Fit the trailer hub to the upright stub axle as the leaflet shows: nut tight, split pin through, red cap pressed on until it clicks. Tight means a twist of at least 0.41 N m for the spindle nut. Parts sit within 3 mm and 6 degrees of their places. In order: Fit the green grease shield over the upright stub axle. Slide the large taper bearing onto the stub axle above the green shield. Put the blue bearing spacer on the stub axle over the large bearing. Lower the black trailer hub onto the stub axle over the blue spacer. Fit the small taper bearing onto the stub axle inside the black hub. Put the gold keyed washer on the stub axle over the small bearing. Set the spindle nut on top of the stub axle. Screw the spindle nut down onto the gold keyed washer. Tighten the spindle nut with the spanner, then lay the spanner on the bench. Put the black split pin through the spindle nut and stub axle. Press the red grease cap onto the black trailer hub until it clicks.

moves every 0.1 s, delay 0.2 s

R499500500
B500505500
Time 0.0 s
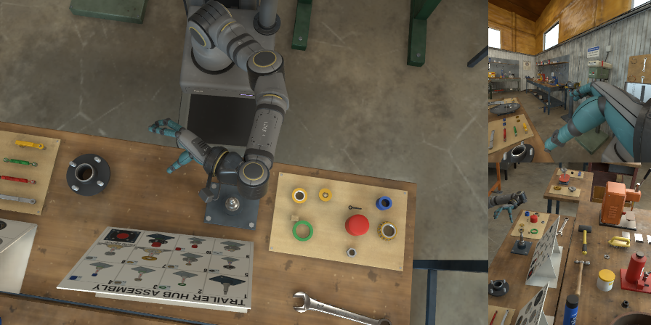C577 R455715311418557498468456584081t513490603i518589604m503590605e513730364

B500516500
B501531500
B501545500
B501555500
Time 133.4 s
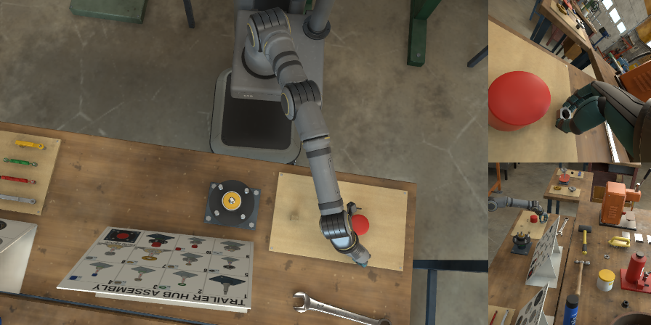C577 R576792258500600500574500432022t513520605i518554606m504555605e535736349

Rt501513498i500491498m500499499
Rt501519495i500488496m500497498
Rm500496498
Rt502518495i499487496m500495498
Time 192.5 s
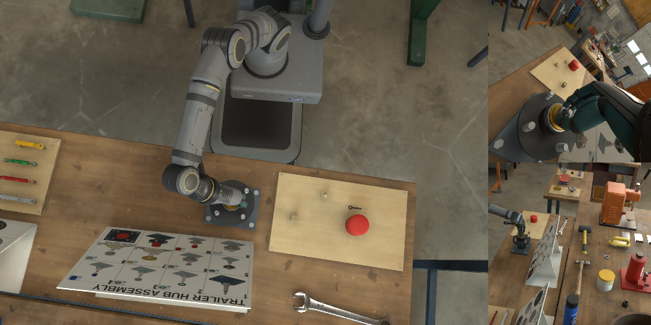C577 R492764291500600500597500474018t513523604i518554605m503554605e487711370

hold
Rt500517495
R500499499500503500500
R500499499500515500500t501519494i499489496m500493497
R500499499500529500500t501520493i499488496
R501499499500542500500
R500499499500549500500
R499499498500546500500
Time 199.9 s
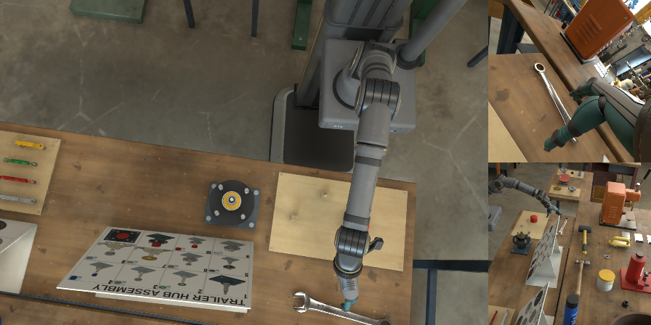C577 R564772237501600501509501400081t513490603i518589604m504589605e573712336

R502527473499516501500
R501521481499512501500
R501515489499508500500
R501510494
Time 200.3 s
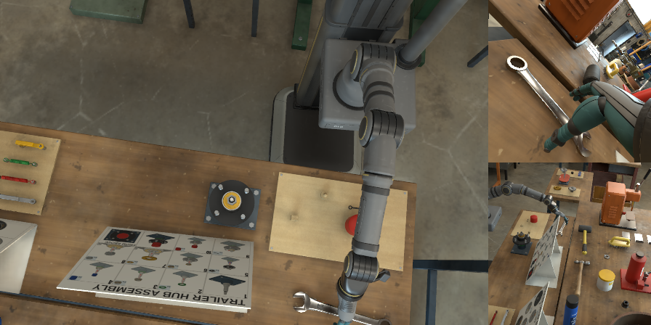C577 R564785222500600501481501402081t513489603i518589604m504589605e579727325

R500505498499502500500
hold
R499500500
hold
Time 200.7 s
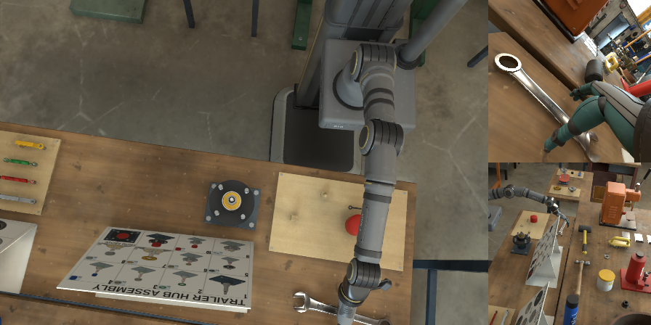C577 R565789219500600500474500403081t513489603i518589604m504589605e581732322

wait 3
Ri498500500m499488500
Ri497500500m500461487
Ri496500500m501454471
Ri497500500m502465461
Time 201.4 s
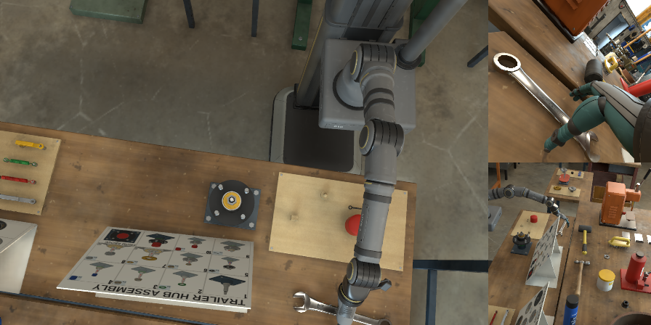C577 R564789219500600500474500404081t513489603i518589604m504586605e581732322

Ri498500500m502485470
Rm501495485
hold
hold
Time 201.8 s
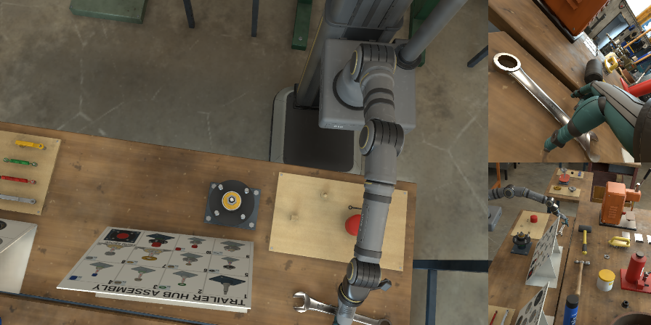C577 R564789219500600500474500404062t513489603i514589604m505539572e581732322

R500502500t499505501i499495501m500500499
R499504500t500509500i500490499
R499506500500501500500t500512495i500489495
R498508500t500513489i500488488
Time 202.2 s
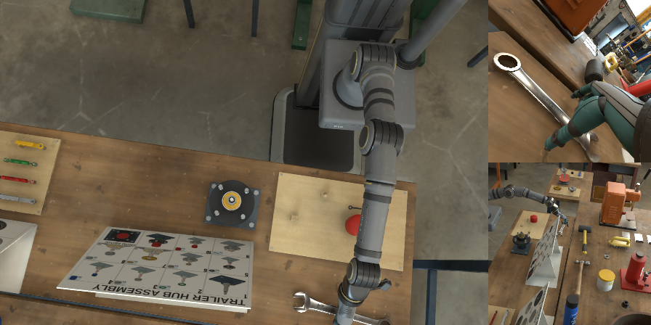C577 R564790219500600500474500404056t513492604i513586605m505537563e581732322

R498508500t500511487i500489488
R499509500t500511491i500490492
R499509500499500500500t500503499i500499500
R499509500t500508498i501493497m500500498
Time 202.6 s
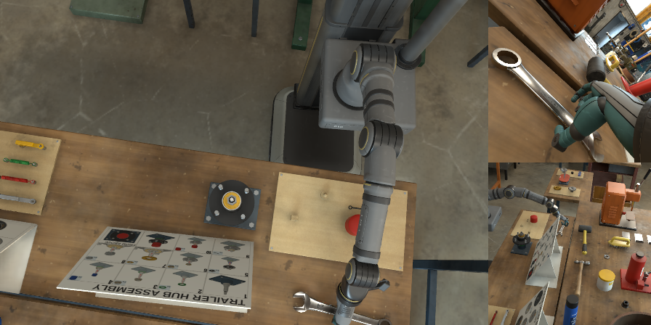C577 R564792219500600500473500404032t513508593i513569593m505537562e581733322

R499509500t500503499i500498499m499500500
R499509500t500509497i501491497m500500499
R499508500t500499499i500501501m500500501
R499507501t500498500
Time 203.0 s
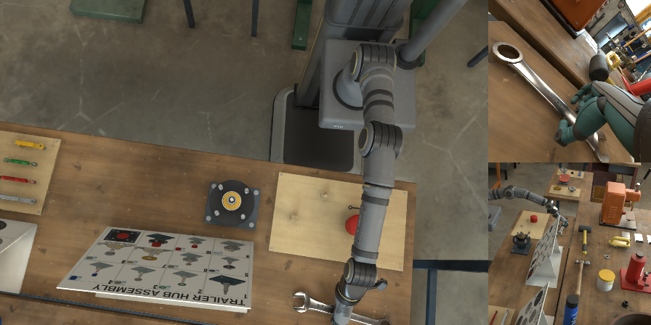C577 R564795219500600499473499404022t513515591i514563591m505537562e581734322

R499506501
R500504500499501501500
R500503500
hold
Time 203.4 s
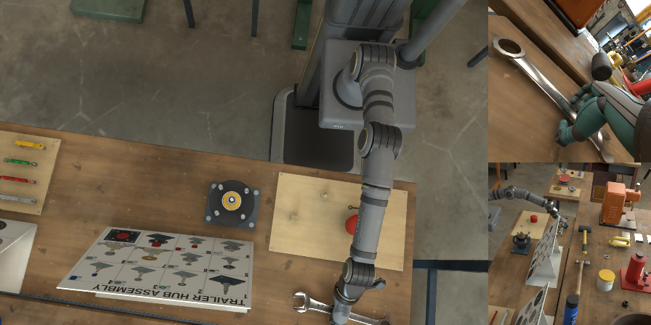C577 R564797219500600499473499404023t513515591i514563591m505537562e581735321

R500503500500500500500
hold
Rt501502500i500498500
Rt501504500i500495500
hold
Rt501504501i501495501
Ri501496501
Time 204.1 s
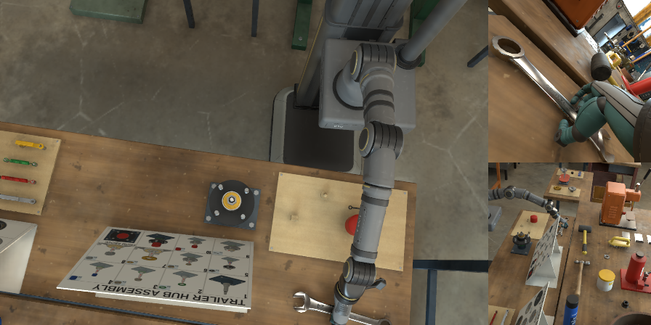C577 R564798219500600498472498404021t513516590i514562591m505537562e581734321

Rt501503500i501496500
Ri500501500
Rt500503500
Rt500503500
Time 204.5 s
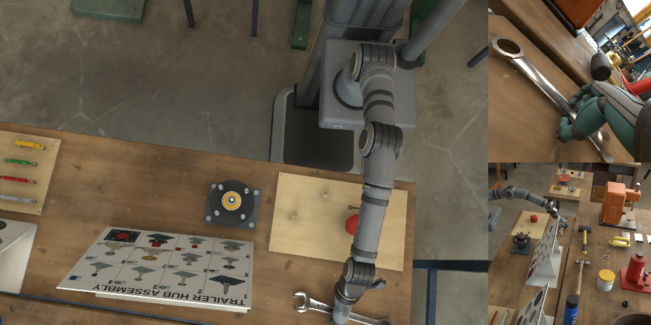C577 R564797219500600498472498404016t514519591i515558592m505537562e581734321

Rt500504501
hold
Rt500503501
R499503500t501505498i501494498m500500499
Rt502511495i502487495m500500497
Rt502516492i503483492
Rm500500497
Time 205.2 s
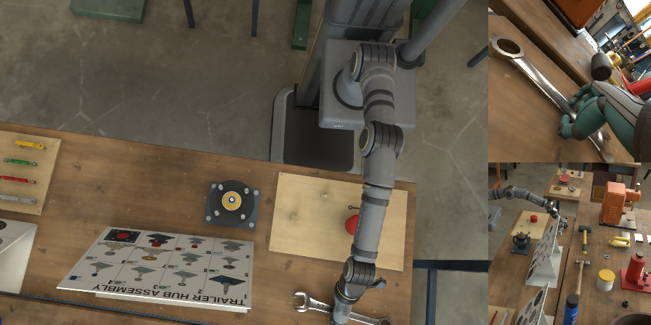C577 R564798219500600498472498404011t514524590i515558591m505537562e581734321

Rt501516493i502485493m500500497
Rt502516494
Rm500500497
hold
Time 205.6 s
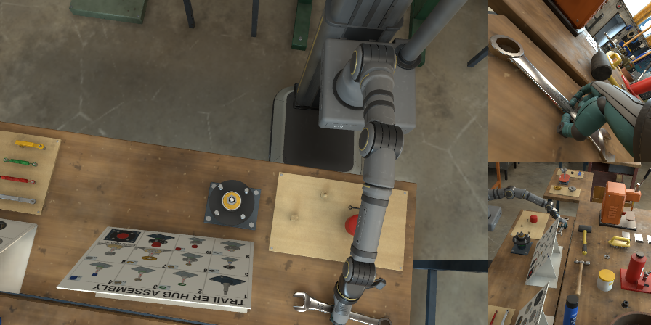C577 R564798219500600498472498404008t514525589i514556590m505537558e581734321

hold
R499500500t502516493m500500498
R499497500
R499494500
R499490500m500501499
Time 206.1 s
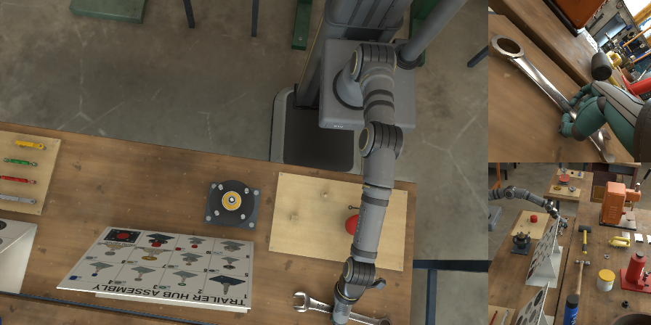C577 R564798219500600498472498404008t514525590i514556590m505537555e581734321

R499486501500499500500
R499482504500498500500
R496477511500496500500
R493474519500495500500
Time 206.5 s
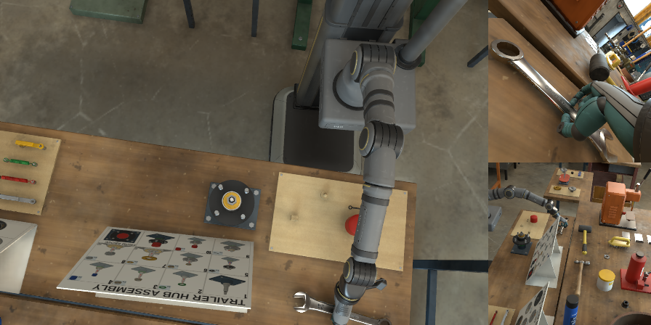C577 R564795219499600499473499404009t514525590i514556591m505538553e581734322

R490472528500493500500
R488473535500492500500
R487474539500492500500
R486476542500492499500
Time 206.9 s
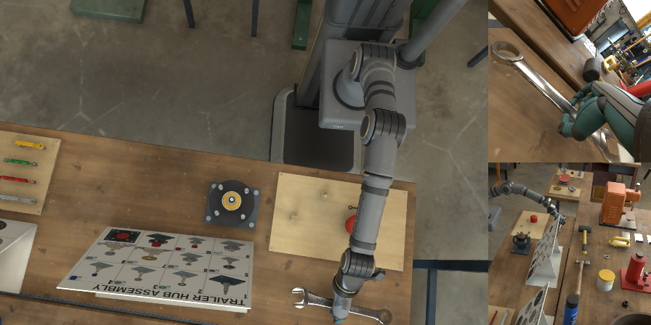C577 R561788225499600498478498402009t514525590i514556591m505538553e579724326

R485479543500492499500
R484481544501492499500
R484482544501492500500
R483483544501491500500
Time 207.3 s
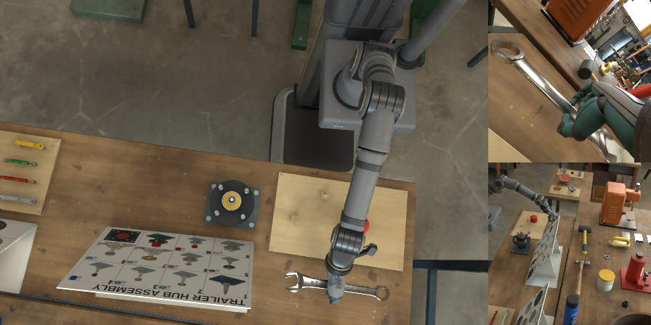C577 R558781237500600498486498401009t514525590i514556591m505538553e575711337

R483484545500491500500
R482485545500491500500
R483486545500492500500
R482486545501492499500
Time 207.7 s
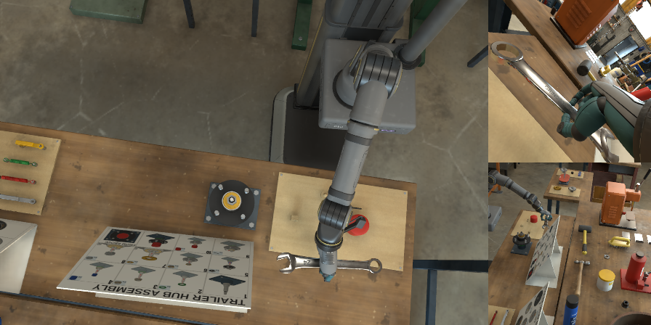C577 R552775253500600498497498400009t514525590i514556591m505538553e571702349

R482487544501492499500
R481487544501492499500
R481488544500492500500
R481489545500491500500
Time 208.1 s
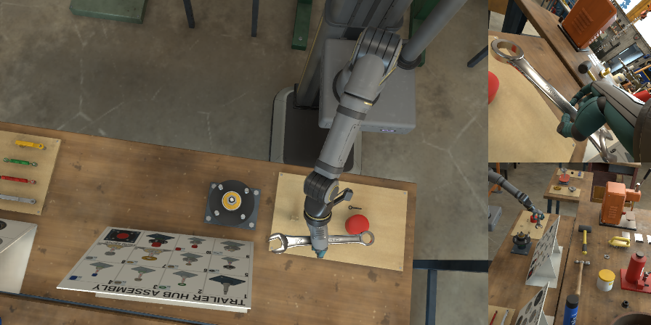C577 R546771267500600498506498400009t514525590i514556591m505538553e569697360

R481489545500491499500
R480490544501491499500
R479490543501492499500
R478491543501492499500
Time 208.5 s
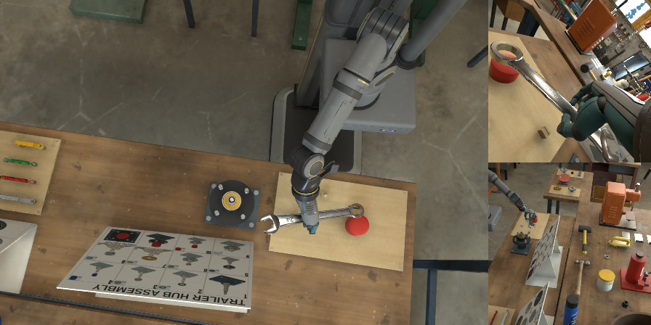C577 R541768280500600498514498401009t514525590i514556591m505538553e572693369

R477492543500492500500
R476493542500492500500
R477495536500493500500
R479497529500494499500
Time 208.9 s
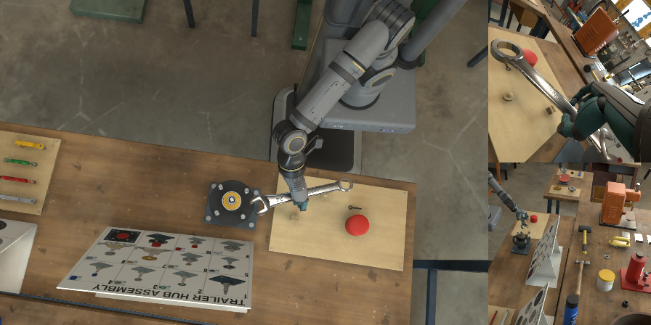C577 R533766296500600498524498403009t514525590i514556591m505538553e574692374

R482499519500495499500
R485500512
R489501505501498500500
R492501502501499500500
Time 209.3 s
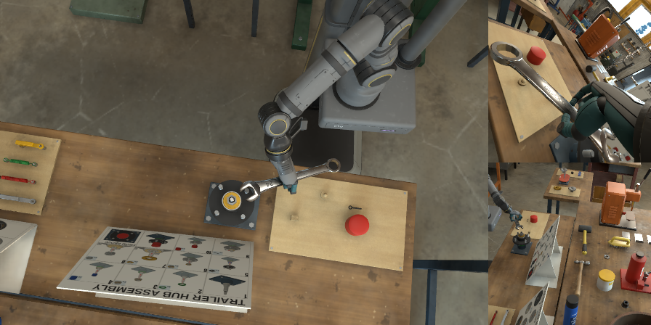C577 R527765305501600498530497405009t514525590i514556591m505538553e574692376

hold
hold
hold
R500499499
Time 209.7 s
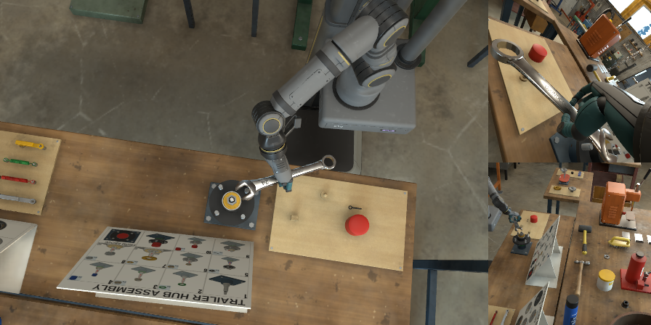C577 R524765306501600498532498405009t514525590i514556591m505538553e571692375

hold
hold
hold
R497500498500499498500
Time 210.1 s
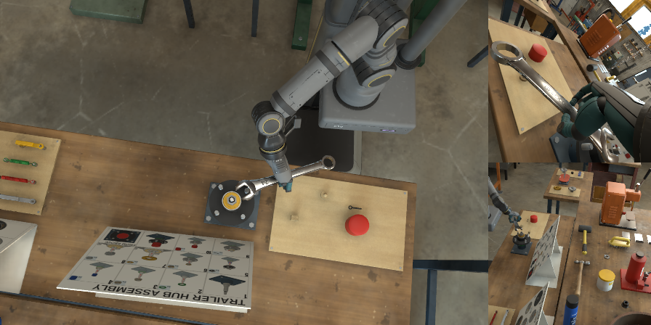C577 R524766306501600498532498405009t514525590i514556591m505538553e571692375

R494502496500499496500
R492504494500498494500
R493504494500498494500
R493503494
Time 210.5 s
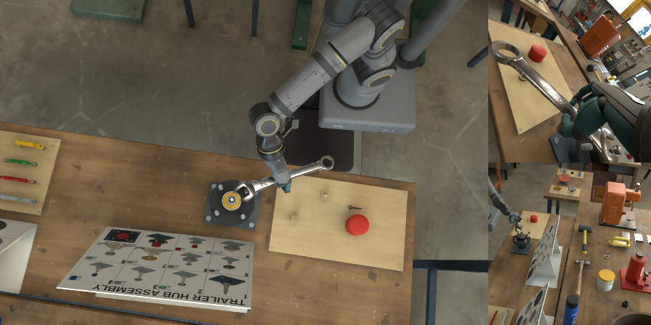C577 R523766305503600498532498405009t514525590i514556591m505538553e570693375

R494502495
R494502496
R495502496
R495502496
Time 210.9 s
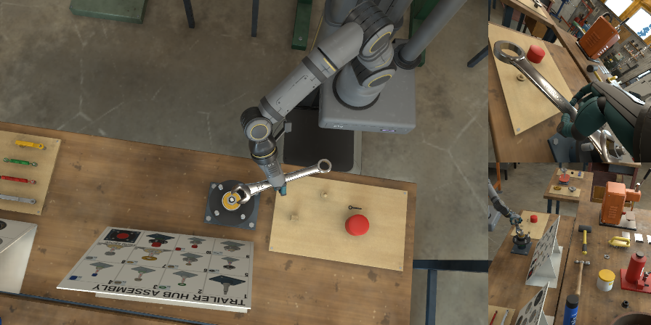C577 R521767304508600499534496406009t515525590i514556591m505538553e564695373

R495501496
R495500496
R496500497
hold
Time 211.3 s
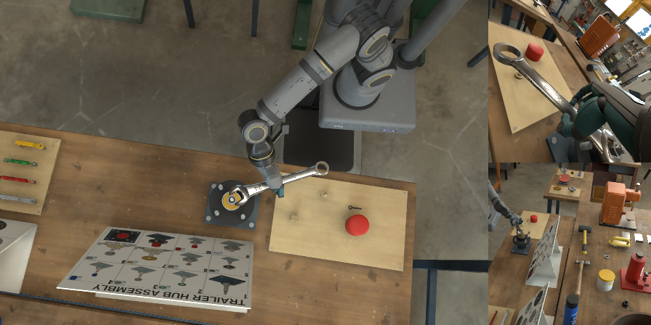C577 R520768303508600499534496406009t515525590i515556591m505538553e563696372

hold
hold
hold
R497499497t500516492i503484492m500500499
R494499495
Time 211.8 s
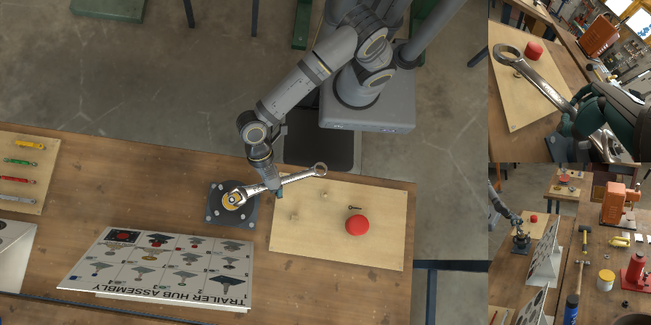C577 R519768302507600498534496406009t515525590i515556591m505538553e562696372

R491499494
R489499493
R490499493
R492498494500501500500
